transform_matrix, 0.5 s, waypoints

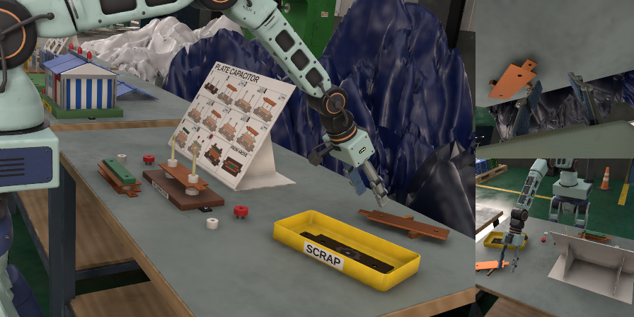R 827 -51 48, 59 -3 -80, 4 100 -1, 66. Base. Camera -69 -895 457, 50 82 -29, 86 -50 9
matrix: -0.804 0.036 0.593 0.827 0.025 0.999 -0.027 -0.051 -0.594 -0.007 -0.805 0.048; gripper: 0.066
base: 0.000 0.000 0.000

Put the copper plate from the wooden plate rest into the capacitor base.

matrix: -0.786 0.266 0.557 0.820 0.228 0.964 -0.138 -0.070 -0.574 0.019 -0.819 0.053; gripper: 0.063
